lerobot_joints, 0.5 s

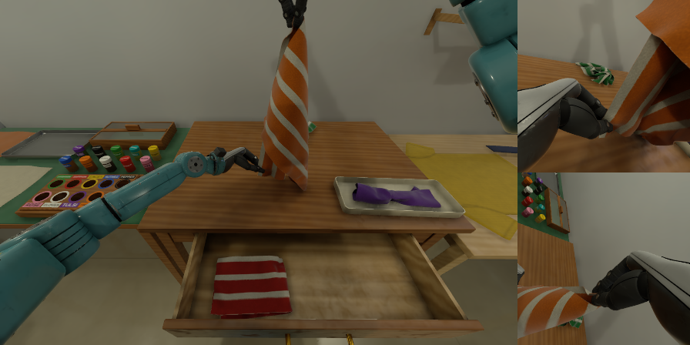R joints 121 8 -55 59 60 -91 -1, 633 -67 1284, 33 -20 -92, 76 63 14, 0, tips 16 39 126, 22 51 126, 6 50 125. L joints 68 24 -64 72 88 -28 39, 642 -9 907, -10 -86 -50, -99 11 0, 0, tips 12 -42 124, 21 -49 125, 4 -50 127. Torso joints 247. Base. Head 0 42. Camera 176 0 1308, 74 0 -67, 0 -100 0
{"right_j1.pos": 120.8, "right_j2.pos": 8.1, "right_j3.pos": -54.6, "right_j4.pos": 58.6, "right_j5.pos": 60.2, "right_j6.pos": -91.0, "right_j7.pos": -0.8, "right_grip.pos": 0, "right_thumb_x.pos": 15.9, "right_thumb_y.pos": 38.9, "right_thumb_z.pos": 125.6, "right_index_x.pos": 22.2, "right_index_y.pos": 50.9, "right_index_z.pos": 125.9, "right_middle_x.pos": 6.0, "right_middle_y.pos": 50.1, "right_middle_z.pos": 125.2, "left_j1.pos": 67.8, "left_j2.pos": 24.4, "left_j3.pos": -64.1, "left_j4.pos": 72.3, "left_j5.pos": 88.4, "left_j6.pos": -28.0, "left_j7.pos": 38.7, "left_grip.pos": 0, "left_thumb_x.pos": 11.9, "left_thumb_y.pos": -42.0, "left_thumb_z.pos": 123.9, "left_index_x.pos": 21.0, "left_index_y.pos": -48.6, "left_index_z.pos": 125.1, "left_middle_x.pos": 3.8, "left_middle_y.pos": -50.1, "left_middle_z.pos": 127.1, "t1.pos": 247.3, "forward.pos": 0.0, "left.pos": 0.0, "turn_left.pos": 0.0, "pan.pos": 0.1, "tilt.pos": 42.1}

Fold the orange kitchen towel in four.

{"right_j1.pos": 118.9, "right_j2.pos": 10.7, "right_j3.pos": -52.5, "right_j4.pos": 61.4, "right_j5.pos": 61.5, "right_j6.pos": -91.7, "right_j7.pos": 3.1, "right_grip.pos": 0, "right_thumb_x.pos": 19.4, "right_thumb_y.pos": 72.9, "right_thumb_z.pos": 108.8, "right_index_x.pos": 18.3, "right_index_y.pos": 28.7, "right_index_z.pos": 114.8, "right_middle_x.pos": 5.2, "right_middle_y.pos": 40.2, "right_middle_z.pos": 119.8, "left_j1.pos": 61.4, "left_j2.pos": 24.2, "left_j3.pos": -51.0, "left_j4.pos": 78.0, "left_j5.pos": 73.8, "left_j6.pos": -38.2, "left_j7.pos": 42.6, "left_grip.pos": 0, "left_thumb_x.pos": 18.7, "left_thumb_y.pos": -70.7, "left_thumb_z.pos": 110.1, "left_index_x.pos": 19.0, "left_index_y.pos": -29.4, "left_index_z.pos": 115.5, "left_middle_x.pos": 5.1, "left_middle_y.pos": -36.5, "left_middle_z.pos": 119.7, "t1.pos": 248.0, "forward.pos": 0.0, "left.pos": -0.1, "turn_left.pos": 0.0, "pan.pos": 0.1, "tilt.pos": 42.1}
